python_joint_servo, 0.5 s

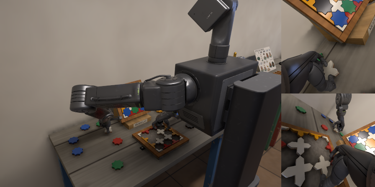R joints 46 44 -91 123 19 -53 49, 359 -39 35, -2 2 -100, 71 71 0, 35, tips 12 6 94, 13 72 94, 6 37 62, -9 34 55, -18 33 49. L joints 81 44 -124 90 35 -23 67, 555 208 24, 1 0 -100, -93 38 -1, 15, tips 14 -19 91, 14 -58 92, 6 -37 56, -8 -34 51, -18 -33 46. Torso joints 801. Base. Camera -315 619 695, 73 -55 -41, -60 -80 0
right.servo_j([0.806, 0.763, -1.591, 2.149, 0.340, -0.931, 0.852])
right.gripper.move(0.035)
right.move_thumb(0.012, 0.006, 0.094)
right.move_index(0.013, 0.072, 0.094)
right.move_middle(0.006, 0.037, 0.062)
right.move_ring(-0.009, 0.034, 0.055)
right.move_little(-0.018, 0.033, 0.049)
left.servo_j([1.421, 0.775, -2.160, 1.568, 0.616, -0.406, 1.173])
left.gripper.move(0.015)
left.move_thumb(0.014, -0.019, 0.091)
left.move_index(0.014, -0.058, 0.092)
left.move_middle(0.006, -0.037, 0.056)
left.move_ring(-0.008, -0.034, 0.051)
left.move_little(-0.018, -0.033, 0.046)
torso.move(0.801)
base.move(0.000, 0.000, 0.000)

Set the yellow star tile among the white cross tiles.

right.servo_j([0.905, 0.945, -1.553, 2.064, 0.540, -0.775, 0.752])
right.gripper.move(0.036)
right.move_thumb(0.013, 0.007, 0.093)
right.move_little(-0.018, 0.032, 0.049)
left.servo_j([1.439, 0.876, -2.152, 1.955, 0.436, -0.597, 1.232])
left.gripper.move(0.000)
left.move_thumb(0.014, -0.024, 0.089)
left.move_index(0.015, -0.052, 0.090)
left.move_middle(0.006, -0.038, 0.055)
left.move_ring(-0.008, -0.036, 0.048)
left.move_little(-0.018, -0.035, 0.044)
torso.move(0.803)
